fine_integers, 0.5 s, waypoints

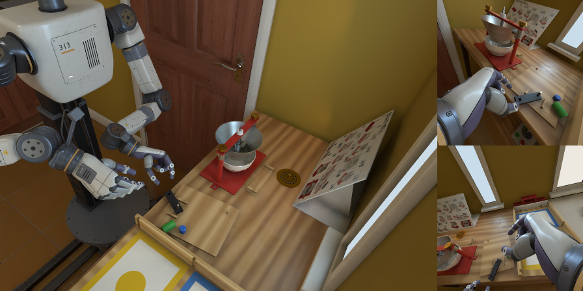R 562 -206 1113, 25 72 -65, 94 -33 0, 18, tips 15 24 124, 15 70 125, 6 43 74, -10 40 66, -22 39 60. L 491 -36 900, 70 -31 -64, -40 -92 0, 23, tips 15 -20 125, 15 -73 126, 7 -44 74, -10 -40 66, -22 -39 60. Base. Camera 959 -500 1686, -36 63 -69, 83 55 8
56177,-20584,111341,-20269,-14372,-9350,1754,1529,2393,12417,1529,6969,12532,650,4324,7394,-1001,4021,6610,-2166,3858,5974,49142,-3612,89972,26420,-5576,12374,2284,1460,-2048,12453,1494,-7299,12561,657,-4365,7406,-973,-4008,6627,-2150,-3910,5974,0,0,0

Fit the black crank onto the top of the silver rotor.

55946,-22183,111566,-20345,-14312,-9351,1790,1540,2370,12419,1509,6875,12527,636,4346,7356,-1005,4013,6612,-2097,3943,5893,49874,-4286,88841,26390,-5581,12328,2267,1472,-2044,12454,1476,-7315,12562,649,-4298,7410,-981,-4018,6656,-2113,-3847,5928,-4,-4,-2
